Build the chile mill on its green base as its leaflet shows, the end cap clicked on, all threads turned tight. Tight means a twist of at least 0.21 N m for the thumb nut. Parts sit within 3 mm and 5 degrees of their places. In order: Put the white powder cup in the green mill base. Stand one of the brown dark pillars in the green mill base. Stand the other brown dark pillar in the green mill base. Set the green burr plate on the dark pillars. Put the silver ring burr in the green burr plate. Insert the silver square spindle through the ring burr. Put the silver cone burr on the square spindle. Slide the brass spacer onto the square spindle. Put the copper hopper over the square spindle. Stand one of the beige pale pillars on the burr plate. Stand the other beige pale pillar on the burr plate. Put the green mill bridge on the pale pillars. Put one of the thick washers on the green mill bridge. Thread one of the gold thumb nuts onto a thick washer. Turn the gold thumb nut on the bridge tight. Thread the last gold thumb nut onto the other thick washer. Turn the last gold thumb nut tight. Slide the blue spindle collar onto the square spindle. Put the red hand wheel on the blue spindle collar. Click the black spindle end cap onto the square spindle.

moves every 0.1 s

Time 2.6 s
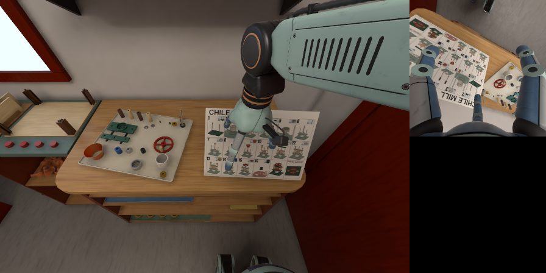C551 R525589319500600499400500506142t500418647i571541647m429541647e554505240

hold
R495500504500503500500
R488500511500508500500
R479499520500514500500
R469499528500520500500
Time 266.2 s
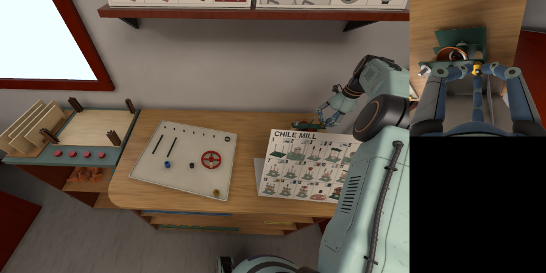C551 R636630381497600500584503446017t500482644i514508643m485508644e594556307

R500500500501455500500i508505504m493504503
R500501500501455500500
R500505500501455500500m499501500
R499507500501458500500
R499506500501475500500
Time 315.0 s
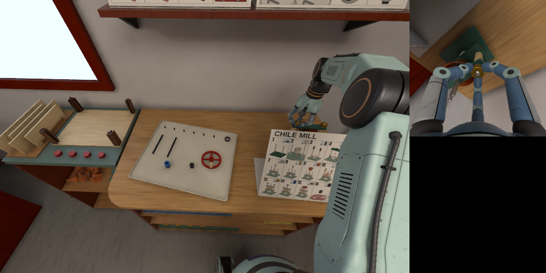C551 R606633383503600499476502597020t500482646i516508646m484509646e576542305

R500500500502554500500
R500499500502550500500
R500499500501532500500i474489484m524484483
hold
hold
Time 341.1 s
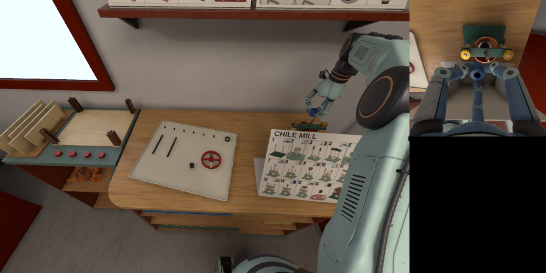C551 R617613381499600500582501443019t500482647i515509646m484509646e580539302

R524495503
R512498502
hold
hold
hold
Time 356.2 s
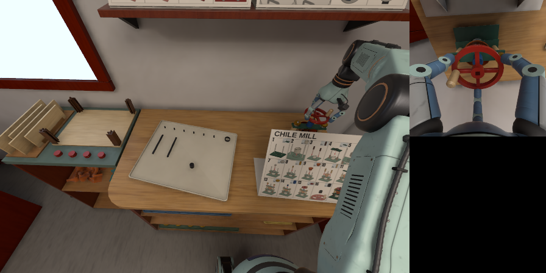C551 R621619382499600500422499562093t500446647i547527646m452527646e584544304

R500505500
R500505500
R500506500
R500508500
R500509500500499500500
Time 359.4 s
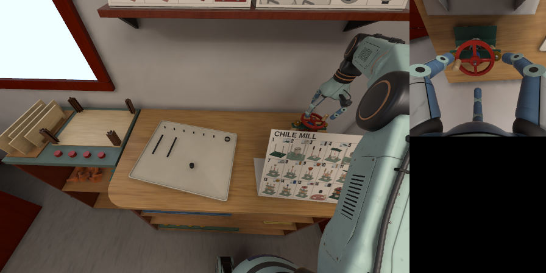C551 R618614381499600500420499559092t500446647i547527647m453527646e583542303

R464493498500502500500t500507500i490494500m511494500
R450495497500503500500t500504500i490494500m511494500
R442497497500504500500t500504500i490494500m510494500
R439499497500504500500t500508500i490494500m510494500
R438500496500504500500t500512500i490494500m510494500
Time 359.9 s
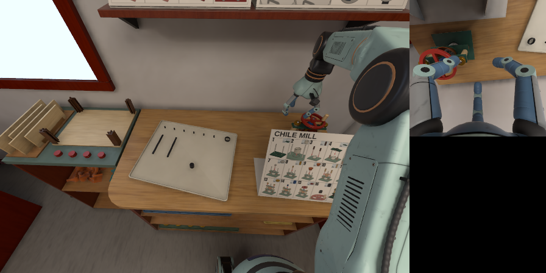C551 R593612380500600501423499564067t500454647i534520647m467519646e569531298

R438501496500504501500t500512500i490494500m510494500
R438503495500504501500t500512500i491495500m504498500
R439505494500504501500t500512500i496497500m504498500
R438509491499503501500t500506500i497498500m503498500
R440512490499503500500t500501500m501499500
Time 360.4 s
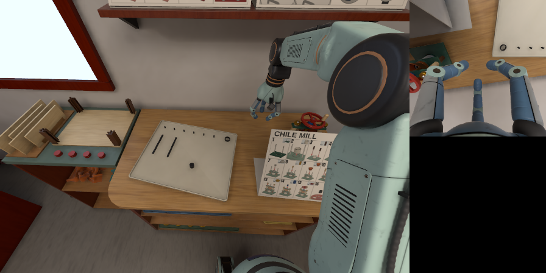C551 R556616376500600500428500570039t500472647i524513647m476514646e555525293

R442516488500504500500t500504498i493496498m506496498
R443519486500504501500t500501500i499500500m500499500
R444523484500504501500t500506498i494496497m506496498
R447527483500504501500t500500501i502502501m499501501
R449530481500503501500
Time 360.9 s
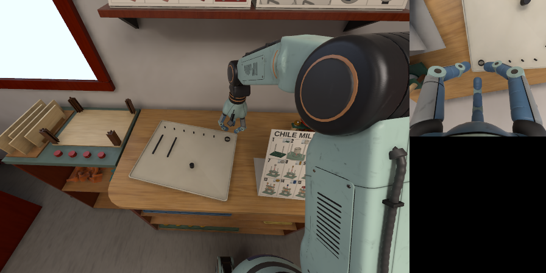C551 R528626368500600500434500575029t500476646i519511645m480511645e543524292

R451532480500503501500
R453535479500503501500
R455536478500503501500i501500500
R456536478500503500500
R456537478499503500500
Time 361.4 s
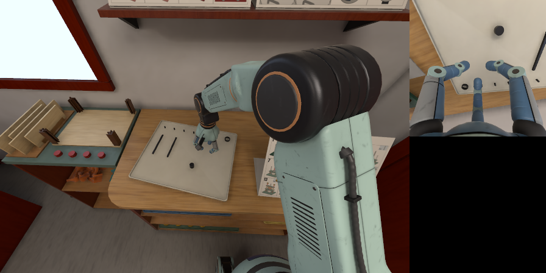C551 R500647355501600500438500579035t500474647i522513647m478513646e531529294

R458535479500503501500
R463531481500503501500
R472524485
R482517490500501501500
R491508496
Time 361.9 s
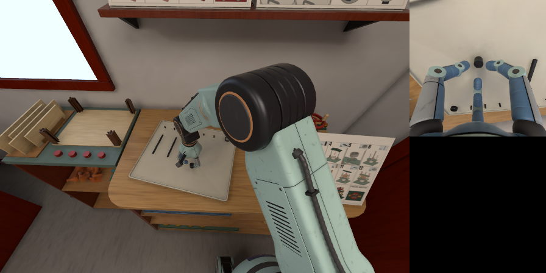C551 R485661347500600500442500581035t500474647i522513647m478513646e520536297

R497502499
R500500500
hold
R500501500
R500507500
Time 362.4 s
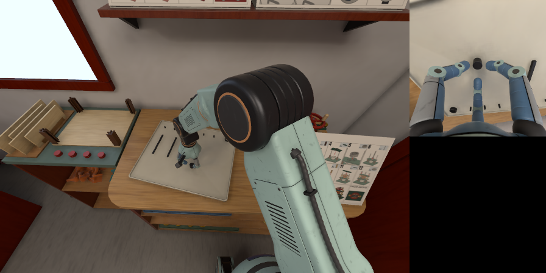C551 R484662347500600500442500581035t500474647i522513647m478513646e519536297

R501513500
R501515500
R500514500
R500508500
R500503500
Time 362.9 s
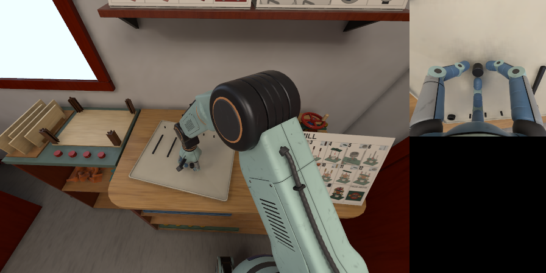C551 R484668347500600500442500581035t500474647i522513647m478513646e518540299

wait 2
Rt500506500i496497500m504498500
hold
Rt500506500i496498500m504498500
Rt500506500i495498500m504497500
Rt500506500i495498500m504497500
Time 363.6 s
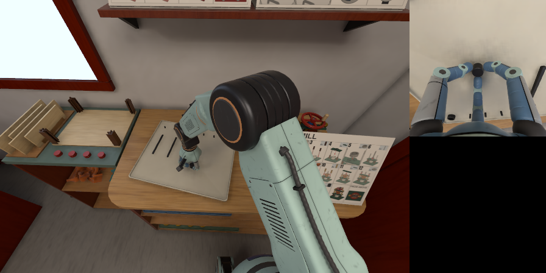C551 R484668347500600500442500581024t500481647i518510647m482510647e517540300

Rt500506500i496497500m504497500
Rt500501500i500499500m504498500
Rt500506497i493495496m507496497
Rt500511494i486491492m513492492
Rt500512494i485492492
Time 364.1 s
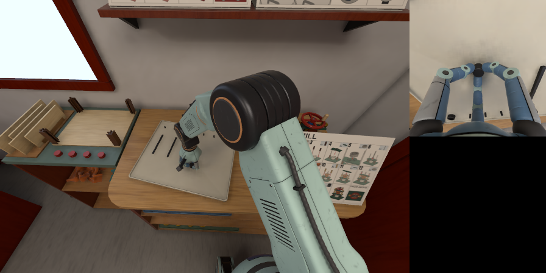C551 R484668347500600500442500581017t500485647i515509646m485508647e517540299

hold
Rt500510495
Ri487492493m513494493
hold
R503496502
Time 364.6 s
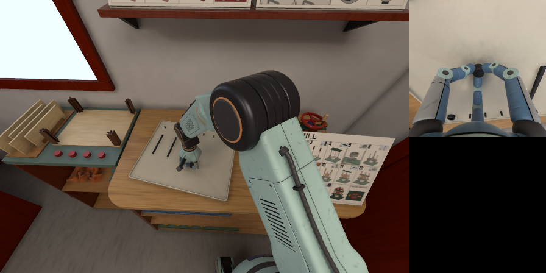C551 R484668347500600500442500581016t500486646i515509646m485508646e517540299

R508488505
R518482512
R531479522
R541478529
R547479533
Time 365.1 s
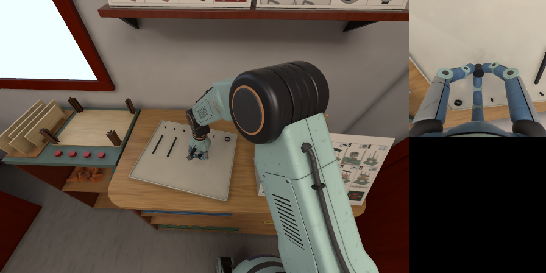C551 R497659356499600500442500581016t500486646i515509646m485508646e526536300

R549479534
R549479532t500511495i486491492m514493493
R550479529t500511494i485491491m515493492
R552479527t500512494i484490491m516492491
R553479524t500513493i483490490
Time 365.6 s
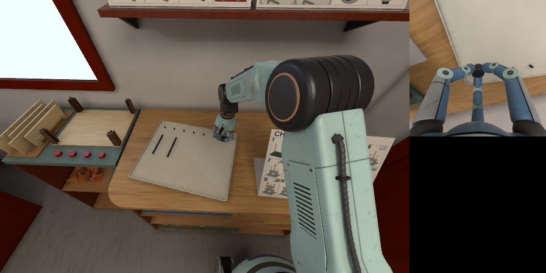C551 R524647373499600500441500581016t500486646i515509646m485508646e540535303

R555479520501501499500t500514493i481489489m518490489
R556479516
R557478513
R557479509
R558479507
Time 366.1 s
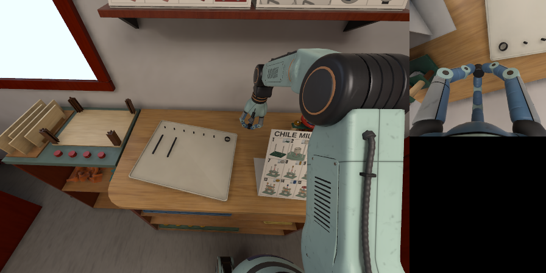C551 R555635382499600501442499582016t500486646i514509646m485508646e554534303

R558480504
R558480502
R559479500
R559480499
R558480499
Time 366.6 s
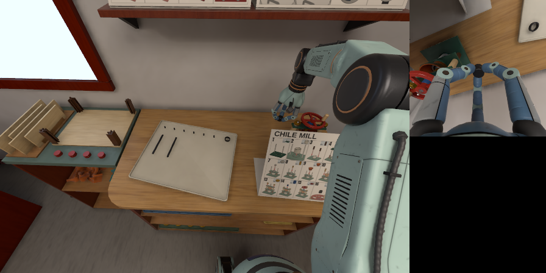C551 R588624383499600501442499582016t500486646i514509646m485508646e568534302

R558480499
R556481498
R553482498
R544485499
R531491499
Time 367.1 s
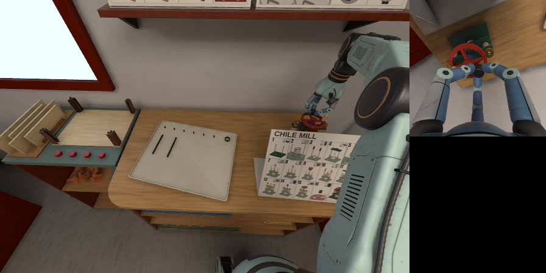C551 R617614382499600501442499582016t500486646i514509646m485508646e581541303

R518496499m519491489
hold
R501500500
hold
hold
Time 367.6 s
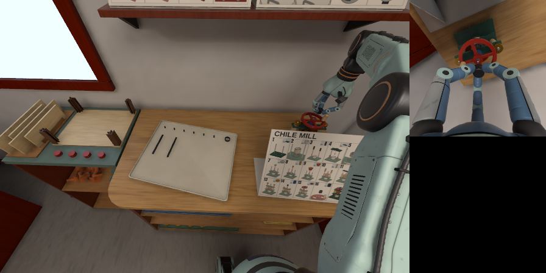C551 R622613382499600501442499582016t500486646i514509646m486508646e584542303

R500504500
R501508499499501501500
R501510499
R501509500
R500505500
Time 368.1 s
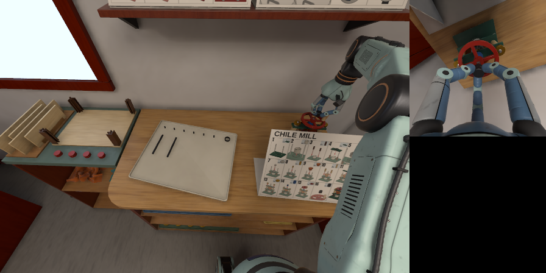C551 R622617381498600500443499582016t500486646i514509646m486508646e584544304

hold
hold
R500502501
R500505501
R500505501
R500505500
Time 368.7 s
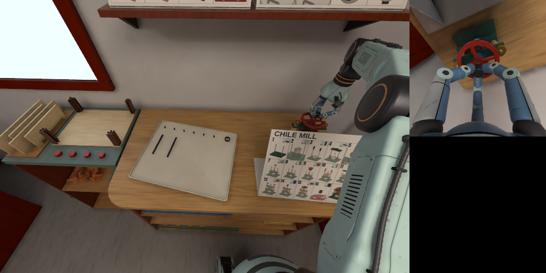C551 R622618382499600500443499582016t500486646i514509646m486508646e585544304

R500505500
R500505500
R500506500
R500507500
R500505500
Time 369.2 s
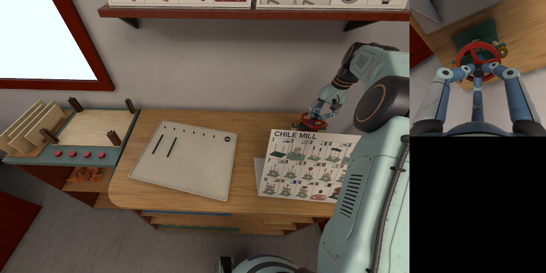C551 R622621382499600500443499582016t500486646i514509646m486508646e585545304

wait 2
R500503500t500521488i472484480m528486481
R500504500t500528481i465479469m535482470
R500506500i464479468m536481469
R500508500t500528481
R500510500m535481470
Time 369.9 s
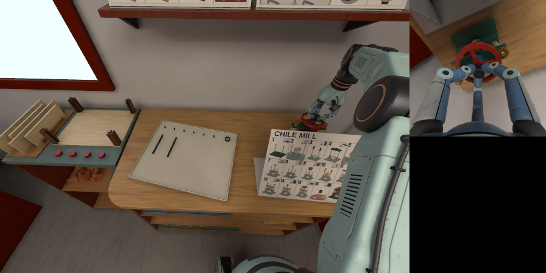C551 R622622382499600500443499582014t500487645i514509645m486508645e585545305

R500512500
Rt500528481i465479470m534480471
hold
hold
R500503500
R500496500
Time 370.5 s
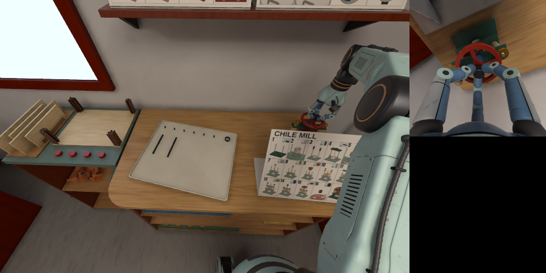C551 R622622381499600500443499582014t500487645i514508645m486508645e585544305

R501496500
R500496500
hold
R500498500
Rt500522486i472483479m528484479
R500500499t500508496i489494495m511494495
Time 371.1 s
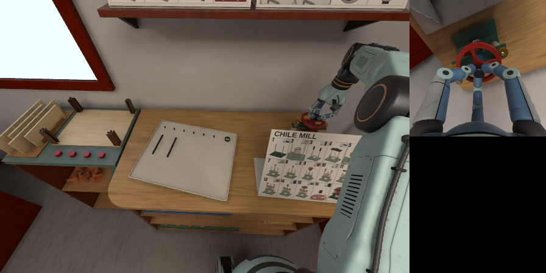C551 R622621381499600500443499582014t500487645i514509645m486508645e584544304

R500501499t500499500i501500500m499500500
R500502500t500497500i502501500m498501500
R500500500t500496500i504502500m496502500
R500492500t500482500i514508500m486508500
R498483500i514508500m486508500
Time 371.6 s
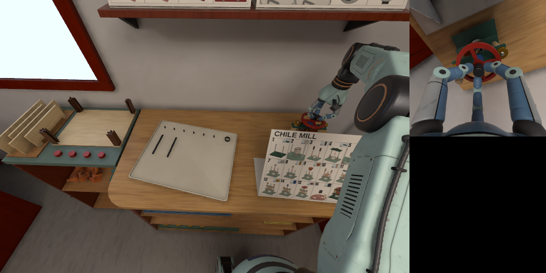C551 R622620381499600500443499582028t500479646i520512646m480511646e584544304

R490480499i509505500m491505500
R478481498t500496500
R462487498m500500501
R449493498
R443495497
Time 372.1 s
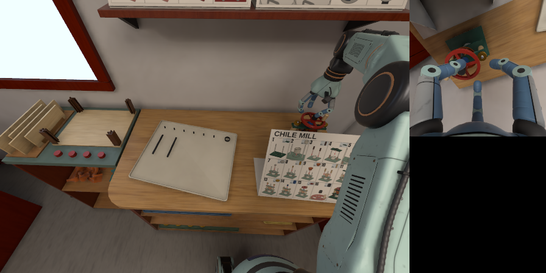C551 R606612381499600500443499582051t500467646i529517646m471516647e576536300

R441495496
R445496497
R451496498
R462497498
R476498499
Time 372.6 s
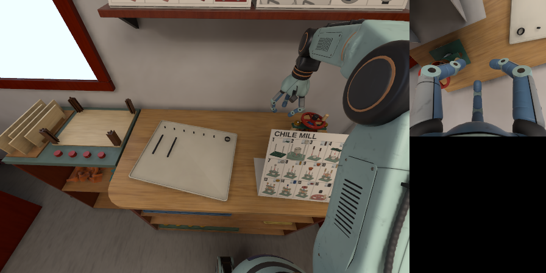C551 R579610379499600500443500582050t500466646i529517646m471516647e563528295

R489499499
R497500500
hold
hold
hold
